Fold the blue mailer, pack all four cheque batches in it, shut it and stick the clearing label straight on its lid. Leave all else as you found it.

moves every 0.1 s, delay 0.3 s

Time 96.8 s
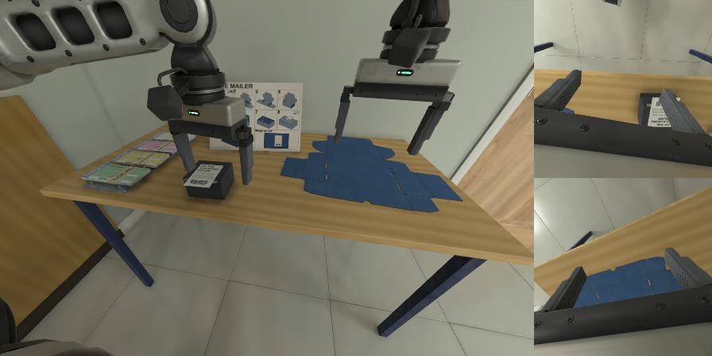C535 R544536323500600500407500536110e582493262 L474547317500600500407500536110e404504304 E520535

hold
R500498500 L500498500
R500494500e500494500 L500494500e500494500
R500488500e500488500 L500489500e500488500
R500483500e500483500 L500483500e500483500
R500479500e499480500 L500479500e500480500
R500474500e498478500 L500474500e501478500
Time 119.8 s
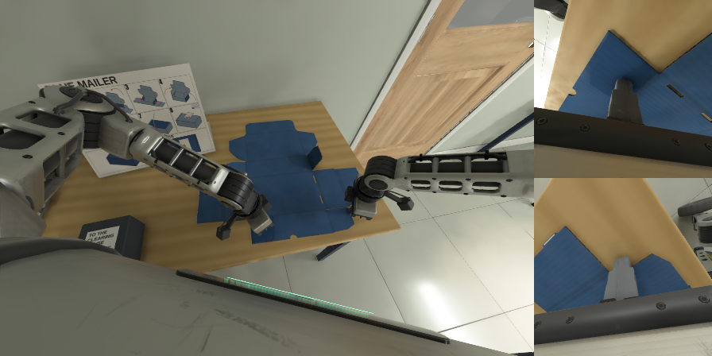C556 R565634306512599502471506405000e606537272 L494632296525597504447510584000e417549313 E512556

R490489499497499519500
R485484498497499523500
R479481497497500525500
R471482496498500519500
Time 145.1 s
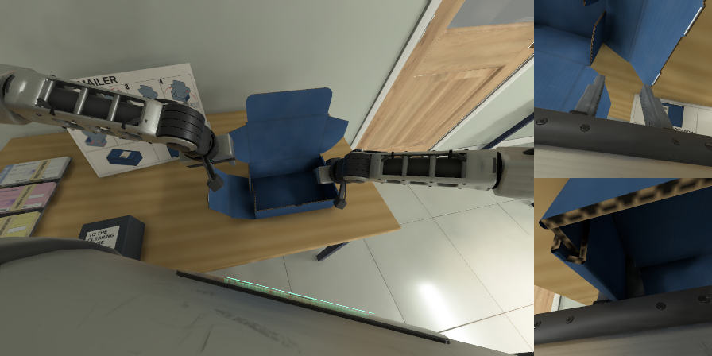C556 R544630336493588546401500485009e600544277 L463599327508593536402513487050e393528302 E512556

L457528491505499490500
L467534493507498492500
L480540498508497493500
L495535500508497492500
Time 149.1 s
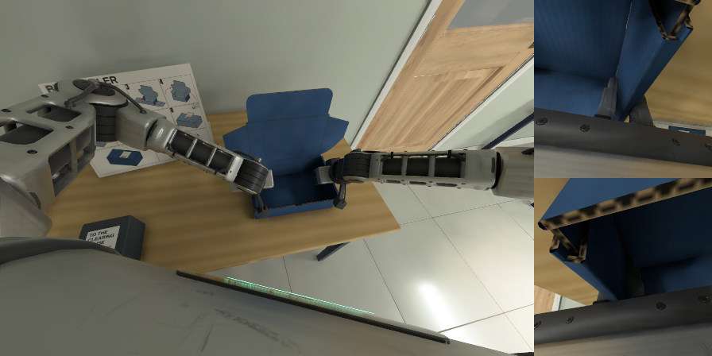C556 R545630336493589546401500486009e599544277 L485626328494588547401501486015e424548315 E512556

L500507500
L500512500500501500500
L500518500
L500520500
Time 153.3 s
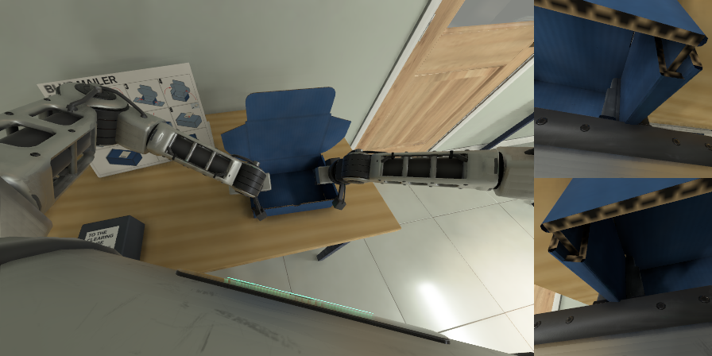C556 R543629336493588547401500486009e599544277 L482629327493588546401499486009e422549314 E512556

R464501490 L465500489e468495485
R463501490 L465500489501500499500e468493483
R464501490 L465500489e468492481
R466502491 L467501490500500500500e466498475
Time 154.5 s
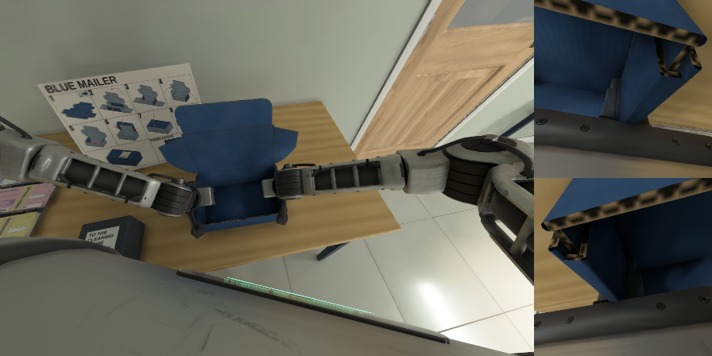C556 R505630326493588547401500485009e575553288 L444630316493589546401500485009e388543294 E512556

hold
hold
hold
R500500500500500500500
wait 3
R500500500500500500540 L501500500500500500540
R500500500500500500540 L501500500500500500540
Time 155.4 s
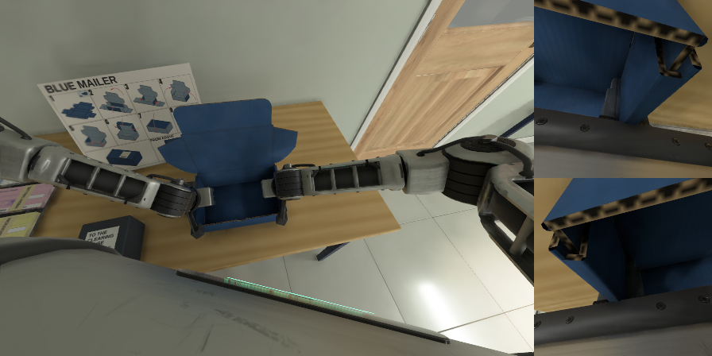C556 R505630326493588547401500485009e575553288 L444630316492588546401500484009e388543294 E512556

R500500500500500500540 L500501500500500500526
R500500500500500500540
R500500500500500500540
R500500500500500500540
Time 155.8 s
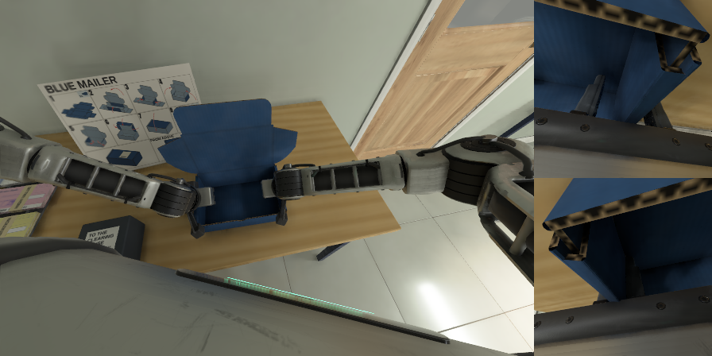C556 R505630326493588547401500485009e574553288 L445630316493588546401500485049e388543294 E512556

R500501500500500500524
hold
R501501500
R501492498498500499500 L500491497498500499500
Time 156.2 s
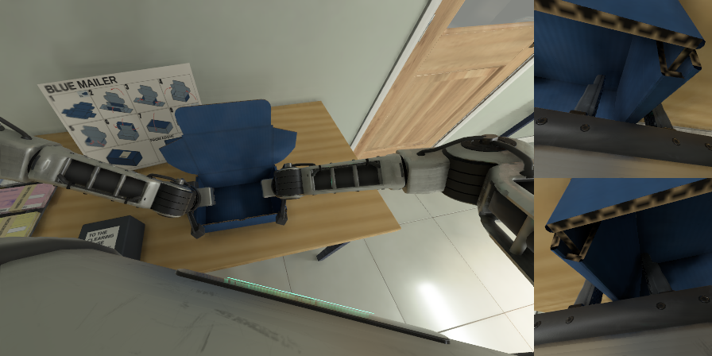C556 R505629326493588547401500485049e575553288 L445630316493588546401500485050e388543294 E512556

R502479493493500498500 L500477493494500499500
R502467490490500498500 L501466490490500499500
R503463488487500498500 L502462488487500498500
R506463485485500498497e505473505 L502463486485500498500
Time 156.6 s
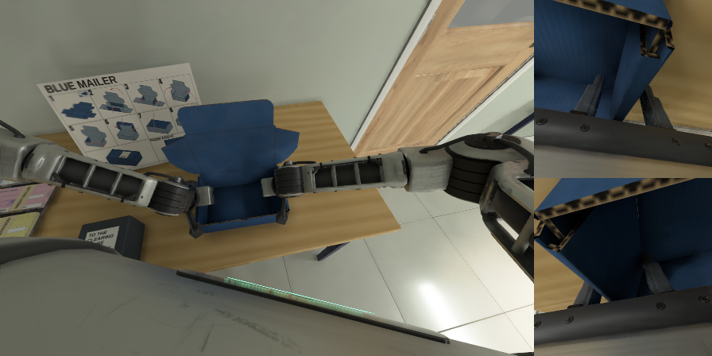C556 R505627324493590544401500485051e575552288 L445627315493590544401500485050e387542293 E512556

R509465482485501498500 L503466486485501498500
R520473478487504498500 L506475488487504498500e498487497
R533484475491507499500 L509486490491507499500e503489505
R542492474494508500500 L511494493494508500500e507495510
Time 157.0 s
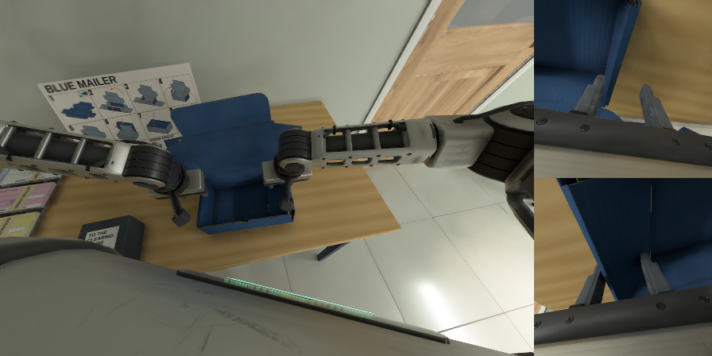C556 R507611319496597525401500485048e578542290 L445611309496597525401500485050e381533287 E512556

R546496472495509500500 L511498494495509501500
R547498471495509500503 L510499495495509501500
R547498472495509500500 L510499495495509500500
R547498472495510499500 L510499495496509500500
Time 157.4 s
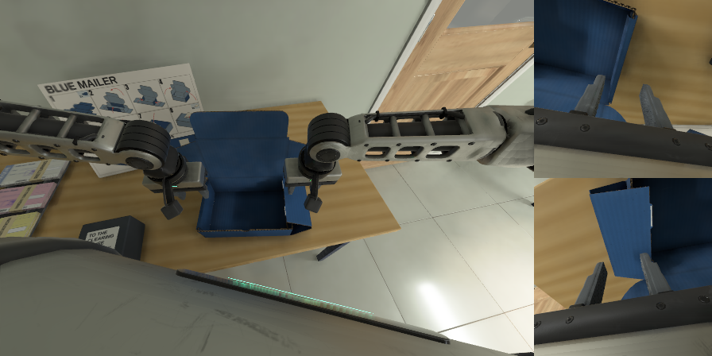C556 R522604307498599513400499495048e589536286 L449605305499599513400500495050e381529288 E512556

R546497471495510499500e536492459 L511499495496509500500
R546497471495509500500e533490454 L511499495496509500500
R546497472495509500500 L510499495495509500500
R534498479496507500500 L507500496496507500500
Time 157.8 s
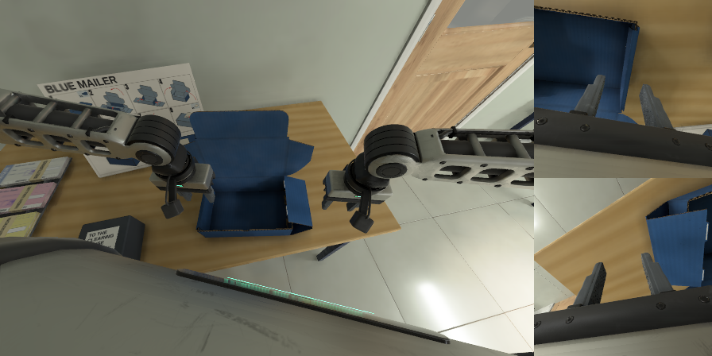C556 R542603295500600506400499510051e608535270 L454605303500600506400499510050e385528293 E512556

R514499491 L503500498
hold
R500500501
hold
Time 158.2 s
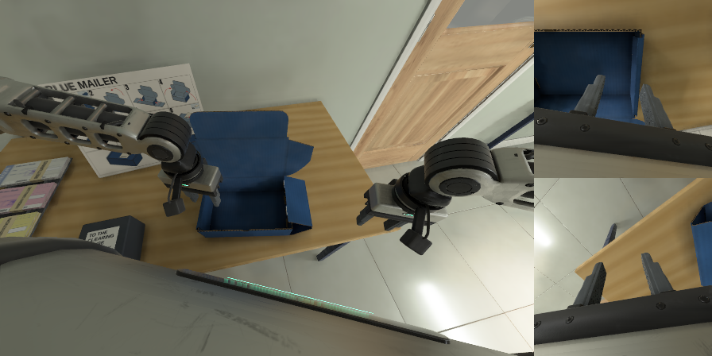C556 R559602285499600501402499521051e620532250 L457604301500600500402500521050e388528297 E512556

hold
hold
R491504522507497510500 L493506506505491499500
R483507543515495520500 L486512512510483499500
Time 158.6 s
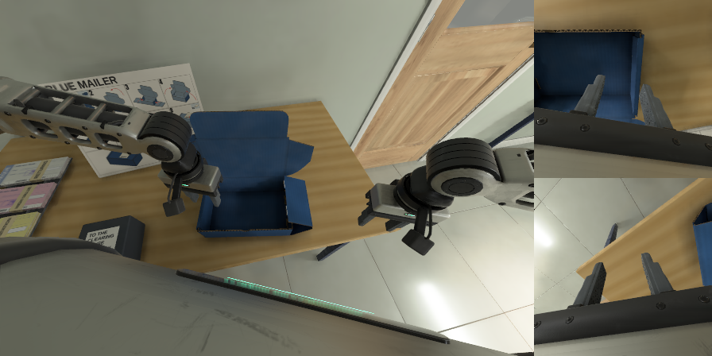C556 R559602285500600500402500521051e620532250 L457604301500600500402500521050e389528297 E512556

R481506550518494524500 L486516512513484499500
R481505549518493525500 L490518512514488500500
R481507543517495523500 L494522511514493500500
R481509536516497521500 L498525510514498500500
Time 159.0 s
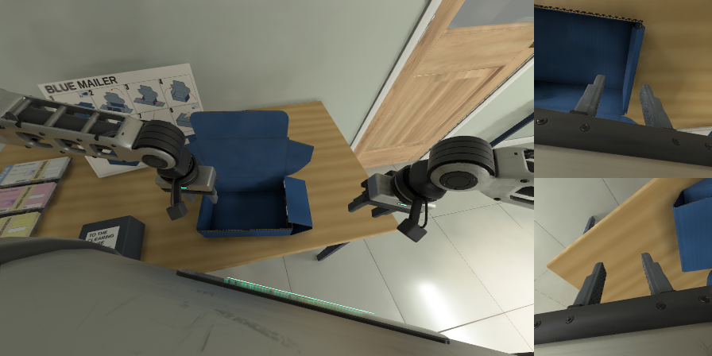C556 R554604296481597513403479515051e621534248 L454608304500600510400500505050e386530294 E512556

R480514523513500519500e497515501 L499525508514500500500
R480519512510503517500e497517500 L500523508513500500500
R479522504508505516500e496520500 L500522508512500501500e510516507
R481521500507505514500 L500520507511500500500e510514507
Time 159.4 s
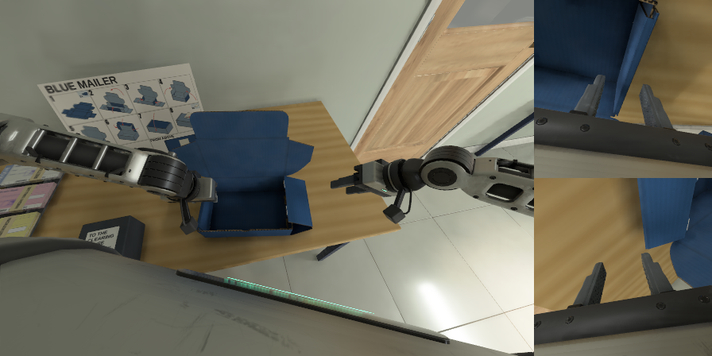C556 R546608314449580532415447500051e621540246 L452618309499595530400500496050e386536293 E512556

R488513499504503508500 L500512504507500500500e506510503
R496505499502501503500 L500504501
hold
hold
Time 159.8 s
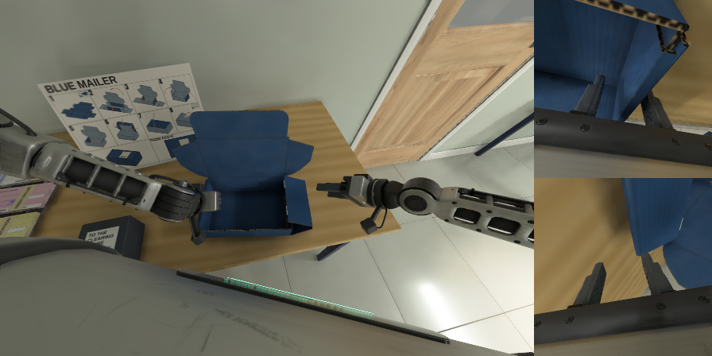C556 R538616315436564544428430498051e619547246 L451627312498589546400500496050e390543296 E512556

L500500500500500500465
hold
hold
hold
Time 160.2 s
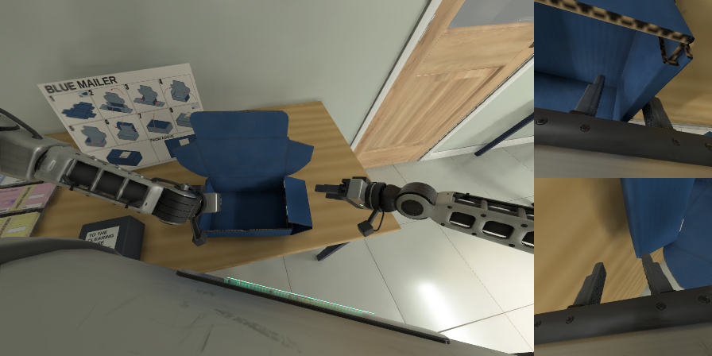C556 R537617315436562545429429497051e618549246 L452627312498588547400500496050e390544296 E512556

R498500500 L500500500500500501500
R491502500 L499501500500500505500
R484504500499500501500 L498502500500500509500
R482505500 L498506500499500507500
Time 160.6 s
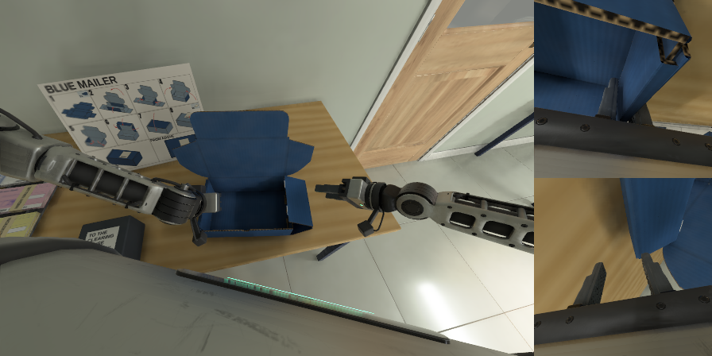C556 R537617315436562545429429497051e618549246 L451627312498588547400500496015e390544296 E512556

R481504499500500501500 L499510500
R480500499 L499512500
R480497499500500501500 L500511499
R479495499 L500509499
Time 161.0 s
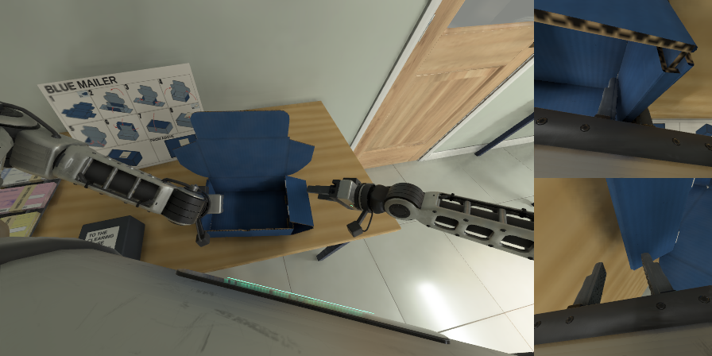C556 R531618315435562544430429498051e616553248 L451629312490588546400491496015e394546299 E512556

R478494499
R478492499500500499500 L499507500
R478492500500500497500 L499507500502500501500
R478495500500500496500
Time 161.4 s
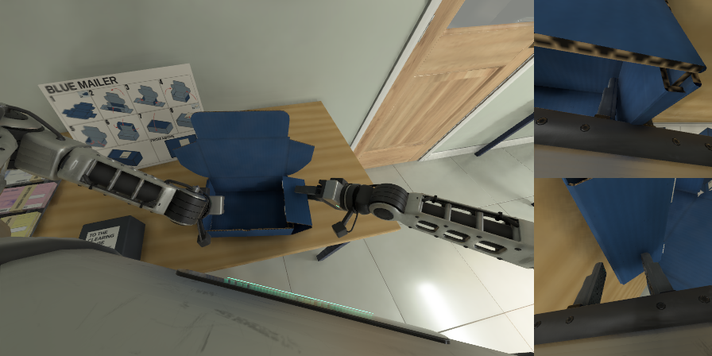C556 R521617315434561544431428497051e613560249 L451631312491589545400491496016e394547299 E512556

R480499500500500495500
R486502500501500488500
R492504500501500480500
R495505500501500476500e478503528
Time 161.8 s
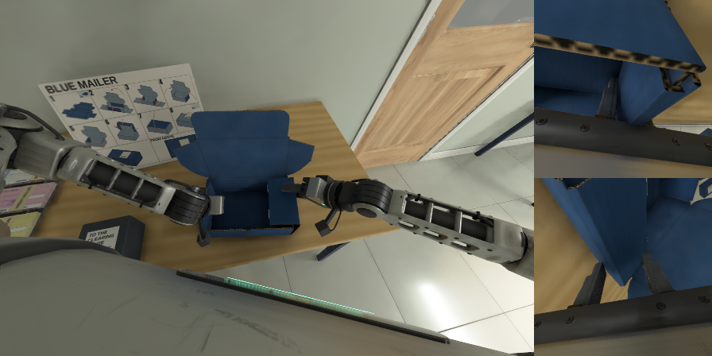C556 R512614314438564545427431497051e608566252 L451631312491589545400491497016e394547299 E512556

R496505500501500475500e475500532
R497507500501500475500
R498509500500500476500
R499513500500500477500
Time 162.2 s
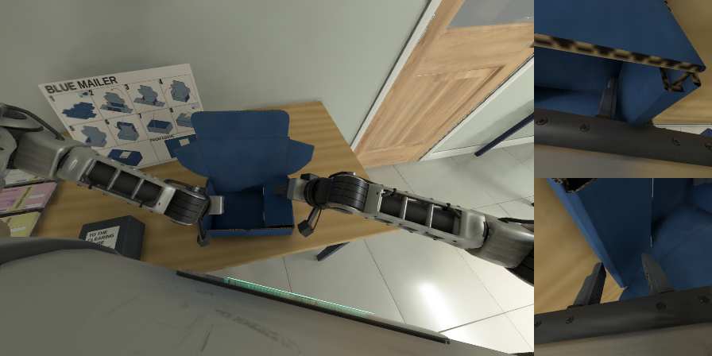C556 R509616314459579546410456497051e599570260 L451631312491589545400491497016e394547299 E512556

R501516501501500480500
R504518501500500486497
R507518500500500492509
R505512500
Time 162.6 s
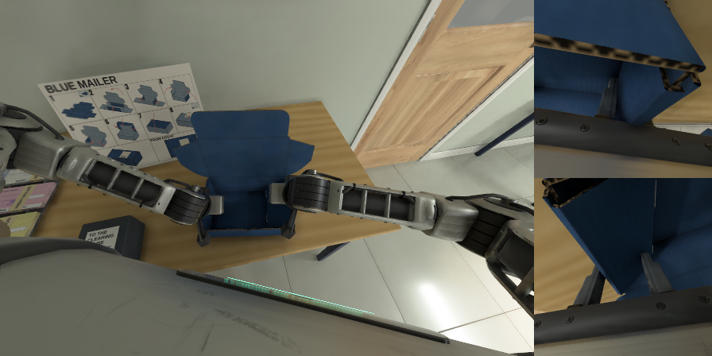C556 R508620314489588547401490497051e586571272 L451631312491589545400491497016e394547299 E512556

R502505500
hold
hold
hold
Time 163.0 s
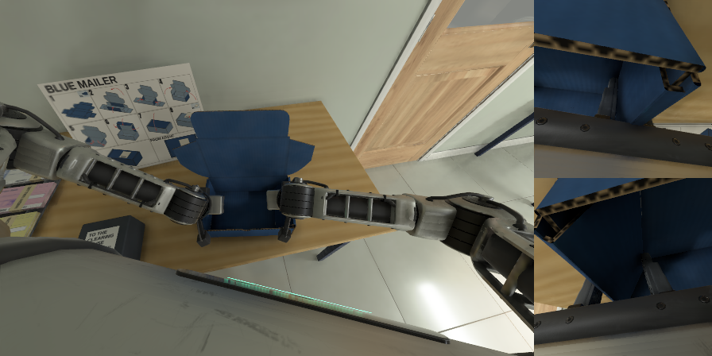C556 R510626314499588547400500497050e581572274 L451631312491589545400491497016e394547299 E512556

hold
R503500501500500497464
R506500501500500494500
R508500501500500494500
R504500500500499495500e497495505
R503500500
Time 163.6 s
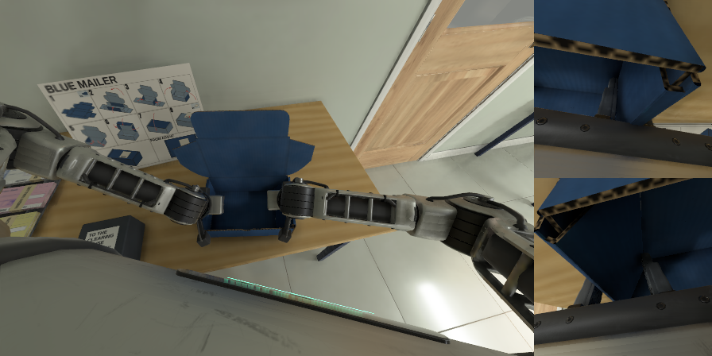C556 R511626314500588547400502497045e581572274 L451631312491589545400491497016e394547299 E512556

hold
hold
R500501500
R500504500
